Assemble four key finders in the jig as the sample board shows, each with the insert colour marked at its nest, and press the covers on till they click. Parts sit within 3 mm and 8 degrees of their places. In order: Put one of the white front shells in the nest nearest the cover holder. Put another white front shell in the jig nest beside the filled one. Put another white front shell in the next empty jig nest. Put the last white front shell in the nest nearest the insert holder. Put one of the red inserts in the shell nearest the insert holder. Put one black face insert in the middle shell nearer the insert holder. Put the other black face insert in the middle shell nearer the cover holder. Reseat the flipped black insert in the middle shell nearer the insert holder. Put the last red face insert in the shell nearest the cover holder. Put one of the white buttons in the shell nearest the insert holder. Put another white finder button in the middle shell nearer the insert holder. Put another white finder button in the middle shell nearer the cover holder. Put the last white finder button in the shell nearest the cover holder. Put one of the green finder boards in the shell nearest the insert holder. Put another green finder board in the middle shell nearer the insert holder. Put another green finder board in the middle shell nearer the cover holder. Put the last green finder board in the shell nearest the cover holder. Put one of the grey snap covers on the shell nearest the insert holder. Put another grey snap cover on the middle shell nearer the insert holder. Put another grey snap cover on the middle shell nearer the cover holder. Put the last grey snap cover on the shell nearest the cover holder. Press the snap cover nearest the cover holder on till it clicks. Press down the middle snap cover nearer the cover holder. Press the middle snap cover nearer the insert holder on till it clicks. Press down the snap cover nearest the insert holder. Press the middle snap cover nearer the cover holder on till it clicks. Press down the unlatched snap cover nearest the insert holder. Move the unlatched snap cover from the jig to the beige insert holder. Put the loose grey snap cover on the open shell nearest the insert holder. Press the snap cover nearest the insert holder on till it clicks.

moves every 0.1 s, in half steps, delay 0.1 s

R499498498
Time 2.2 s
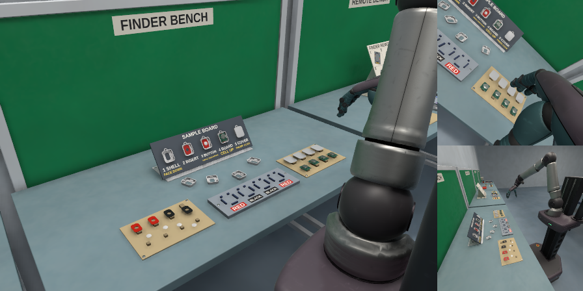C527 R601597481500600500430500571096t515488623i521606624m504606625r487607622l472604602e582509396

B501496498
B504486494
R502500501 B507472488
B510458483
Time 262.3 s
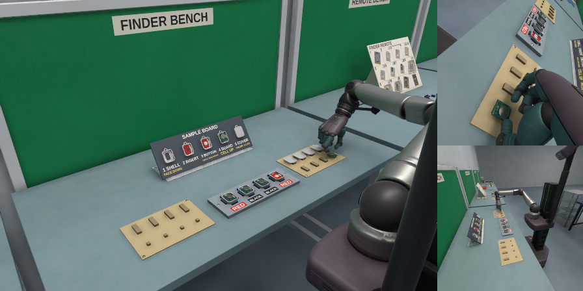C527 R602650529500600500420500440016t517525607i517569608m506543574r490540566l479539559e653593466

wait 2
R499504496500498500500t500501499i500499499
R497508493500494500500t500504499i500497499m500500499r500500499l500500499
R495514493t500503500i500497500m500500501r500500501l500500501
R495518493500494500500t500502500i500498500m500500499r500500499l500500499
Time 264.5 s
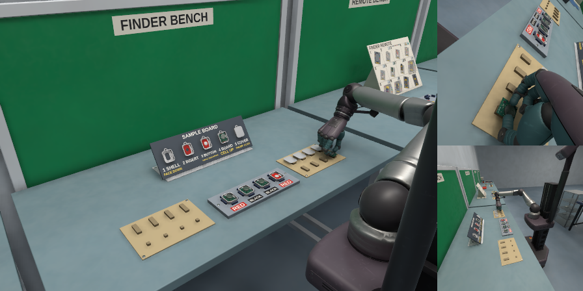C527 R601652528500600500422500437006t518531606i518562608m506543569r490540561l479539556e652594467

R412448440t500502499m500501498e497458481
R394458427500504500500i501497499e495460483
R382470417e492464485
R376480414t499502499m500500501e487466490
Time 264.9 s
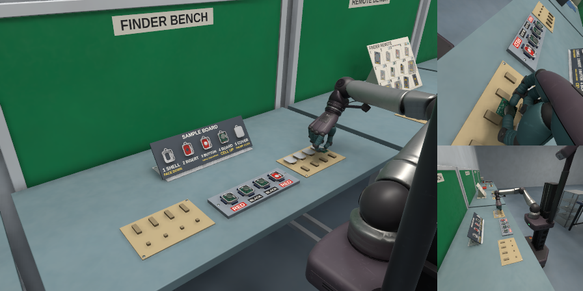C527 R588645519500600500421500438007t518531607i518562608m506544567r490541560l479540554e652588464

R374486413500502500500e480466497
R374494413500502500500e475470504
R374498413500504500500e470472509
R374504413
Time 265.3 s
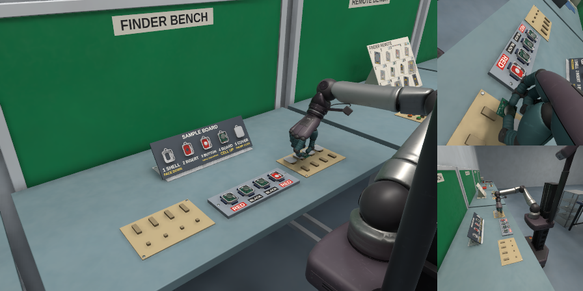C527 R568643506501600500421501439007t517531607i518562608m506544568r490541560l479540554e649582463

R382512417500504502500i500496498
R392518424m500500499
R418522441r500501499
R444524459500502502500
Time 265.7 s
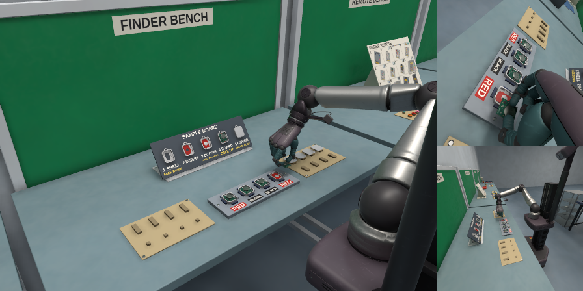C527 R550645494501600500420501441007t517531607i518562608m506544567r490541560l479540554e643578466

R469518477
Ri501497499
R495504495
Rm500500501r500500501
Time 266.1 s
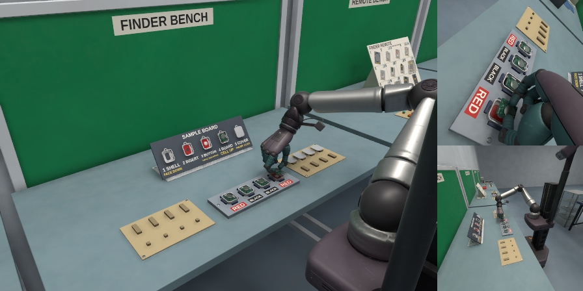C527 R544647490500600500419500441007t517531607i518562608m506544567r490542559l479540554e640578468

R500500498i500497498
hold
R502500498
R502510498500504500500
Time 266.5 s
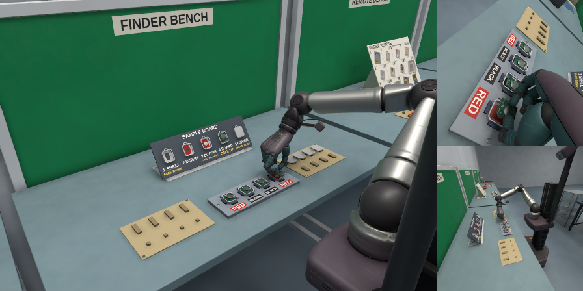C527 R544648490500600500419500441007t517531607i518562608m506544568r490542560l479540554e640578468

R502518500500506500500
R502522500500506500500
R502520500t500501499i500498499
Ri500499500
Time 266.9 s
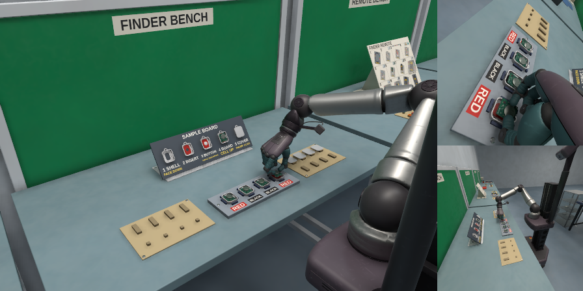C527 R544650490500600500418500443007t517531607i518562608m506544568r490542560l479540554e640578468

Rt500499500i500501500
Rt500496501i500503500
Rt500495502i500504500
Rt500497500m500500503r500500502l500500502
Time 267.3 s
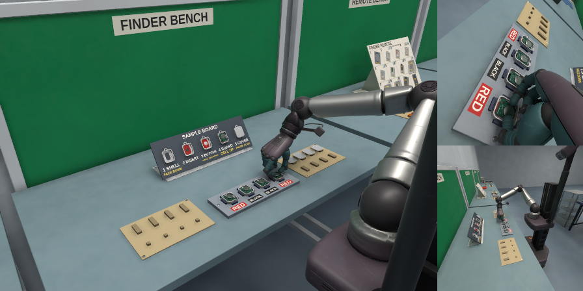C527 R544652491500600500417500444010t517529607i518564608m506544568r490542560l479540554e640579469

Rm500500504l500499504
R500500498l500499502
Rm500500503r500500502l500499502
Rl500500502
